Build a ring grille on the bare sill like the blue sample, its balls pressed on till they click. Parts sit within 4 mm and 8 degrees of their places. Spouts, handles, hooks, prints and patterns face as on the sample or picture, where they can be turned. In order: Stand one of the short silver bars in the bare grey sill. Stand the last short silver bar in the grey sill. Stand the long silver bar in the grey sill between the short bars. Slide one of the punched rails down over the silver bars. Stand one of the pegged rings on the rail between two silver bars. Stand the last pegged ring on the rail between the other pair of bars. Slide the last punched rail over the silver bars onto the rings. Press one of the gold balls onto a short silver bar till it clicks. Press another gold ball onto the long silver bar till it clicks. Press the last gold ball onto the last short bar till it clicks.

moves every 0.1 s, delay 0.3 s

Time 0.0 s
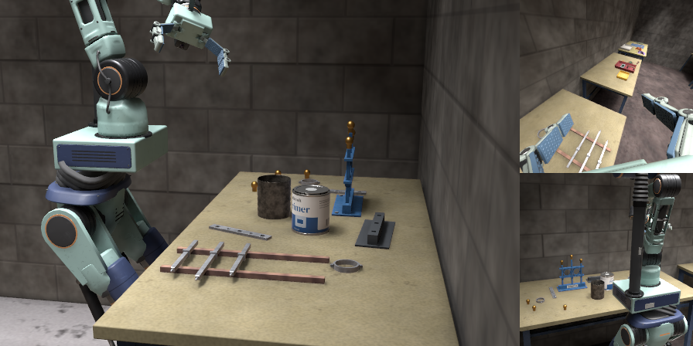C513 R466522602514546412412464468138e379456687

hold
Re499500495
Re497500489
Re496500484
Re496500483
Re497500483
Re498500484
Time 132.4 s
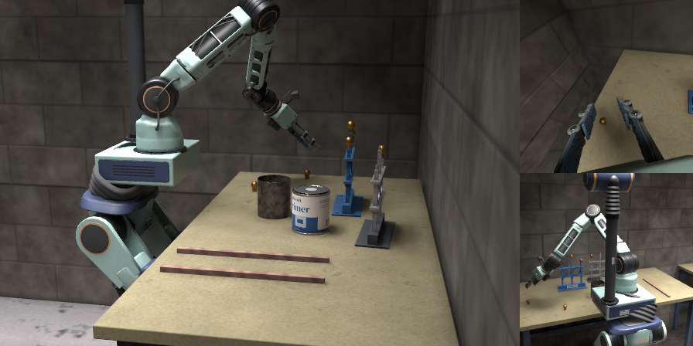C513 R544605791565569532544500410049e502497705

R500510501
R500504500
hold
hold
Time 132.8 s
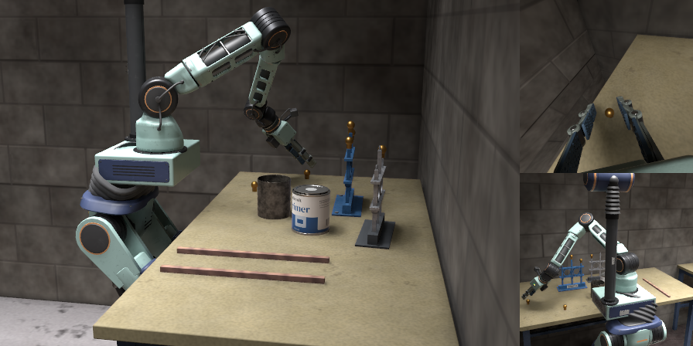C513 R542619797562570536551500414049e509508710

R500501500
R501506500
R501511499
R500515499
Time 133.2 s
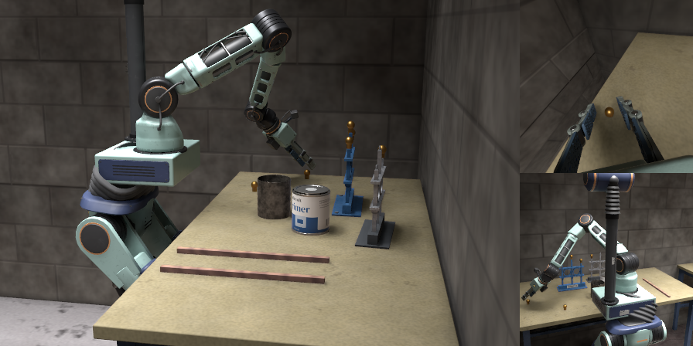C513 R542620797561570536551500414049e510509711

R500517499
R500513500
R500507500
hold
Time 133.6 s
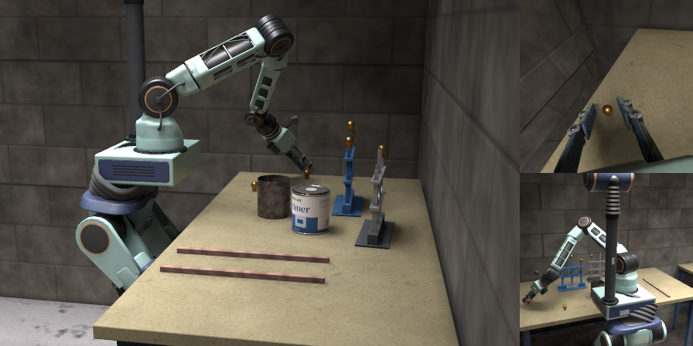C513 R542624797561570536551500414049e511512711

R500501500
R500500500500500500460
R500500500500500500460
R500500500500500500460
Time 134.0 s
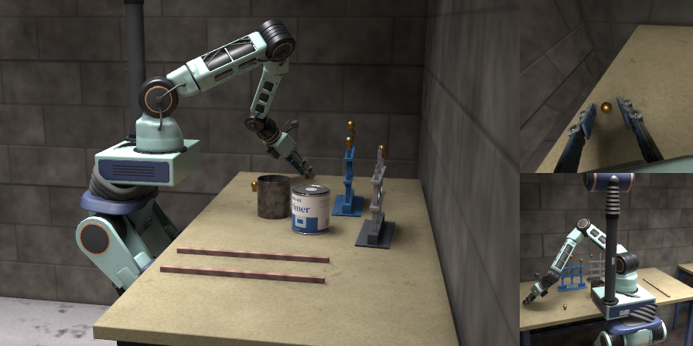C513 R542628797561570536551500414049e513516712

R500500500500500500461
hold
hold
hold
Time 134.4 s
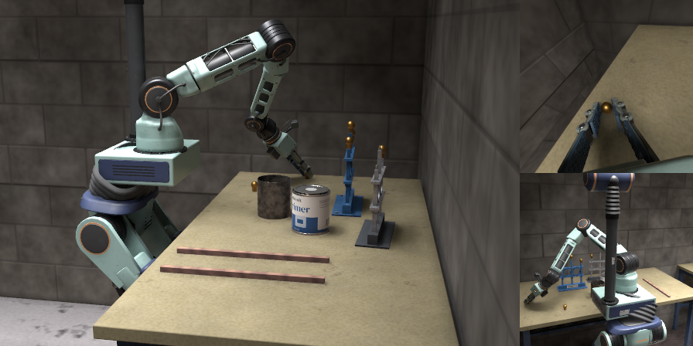C513 R542628797561570536551500414026e513516712

hold
R500492500
R500482499
R501469497
R501459493
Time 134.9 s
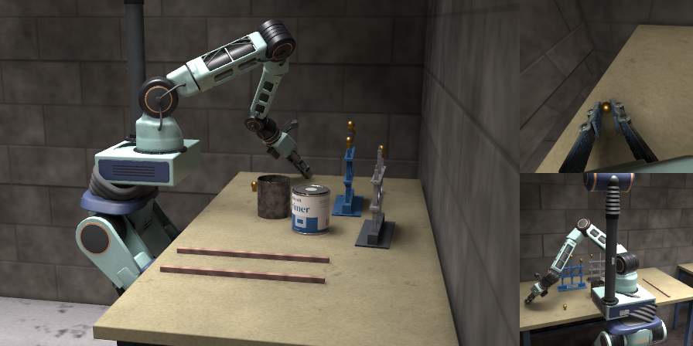C513 R542628797561570536551500414020e513516712

R503455484
R506455476
R508456471500501500500
R508456469
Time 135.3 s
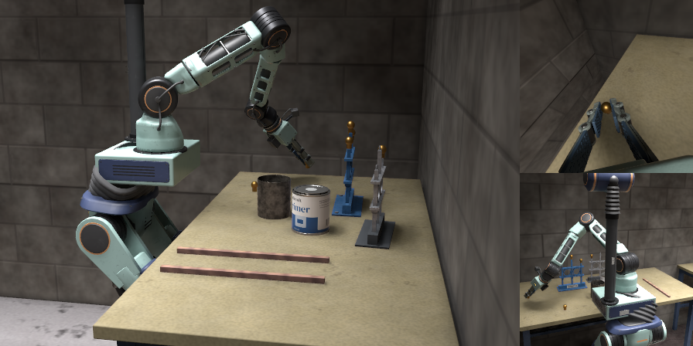C513 R542615795561570536551500414020e508505708

R507457467500501500500e459462471
R508458465e453464475
R509461464500501500500e446466483
R509462463
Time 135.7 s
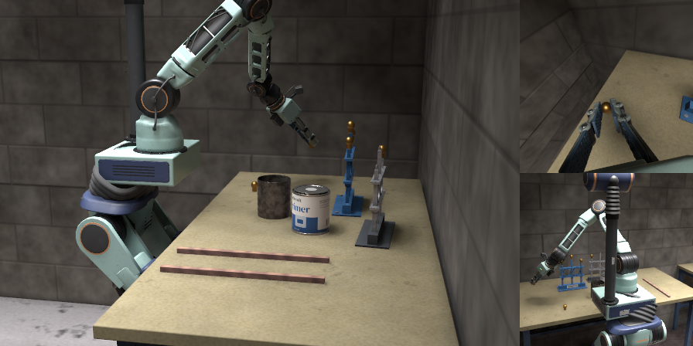C513 R545596783562570536550500413020e493486695

R509466464
R508470465499501500500
R507476470
R506483479500501500500e475494502
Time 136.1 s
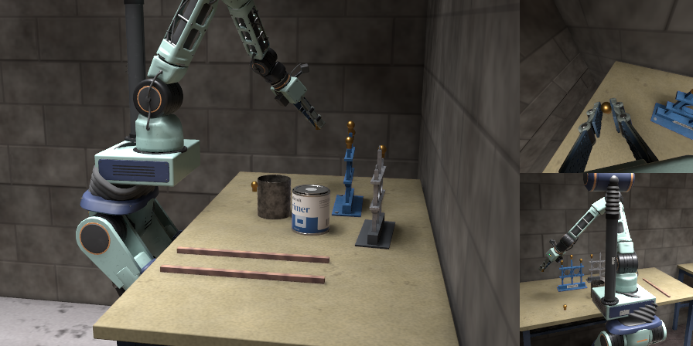C513 R548578767562571535549500413020e470471687

R505488483500501500500e489498491
R505489483e494499484
R503489484
R504488481
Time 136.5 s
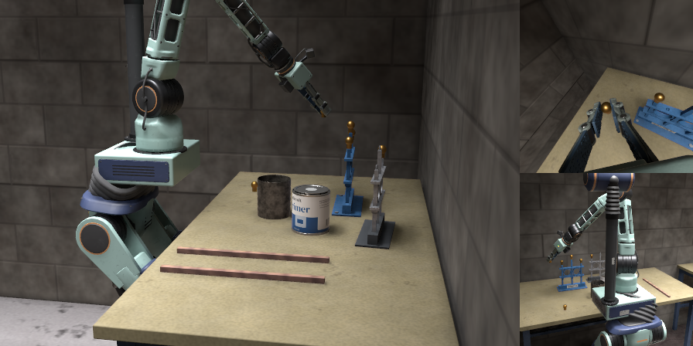C513 R551568754562571534548500413020e451464691

R507485472500501500500
R509481464
R510479458
R511479453500501500500e497523439
